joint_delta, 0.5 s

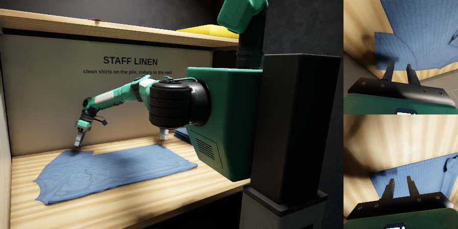R joints 83 7 -95 48 -78 88 -58, 708 -31 70, -24 10 -96, -96 -14 23, 35. L joints 91 -13 117 50 49 64 42, 758 433 75, -7 37 -93, -91 36 21, 35. Torso joints 627. Base. Camera -488 525 493, 87 -44 -21, -44 -90 4

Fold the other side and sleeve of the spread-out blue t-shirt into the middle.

R481466506401459389438500 L465533497432542384515500
